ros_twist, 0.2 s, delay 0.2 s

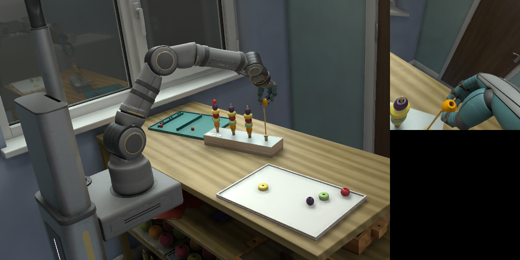R 627 -29 208, 2 31 -95, 100 -5 0, 17, tips 13 24 104, 20 53 105, 5 53 105. Base. Camera -477 -1148 746, 53 76 -37, 79 -61 -12

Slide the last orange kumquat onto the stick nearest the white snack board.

twist: {linear: {x: -0.002, y: -0.004, z: -0.002}, angular: {x: 0.00, y: 0.00, z: 0.00}}
gripper: {position: 0.001}
thumb: {thumb_x: 0.000, thumb_y: 0.000, thumb_z: 0.000}
index: {index_x: 0.000, index_y: 0.000, index_z: 0.000}
middle: {middle_x: 0.000, middle_y: 0.000, middle_z: 0.000}
cmd_vel: {linear: {x: 0.000, y: 0.000}, angular: {z: 0.00}}
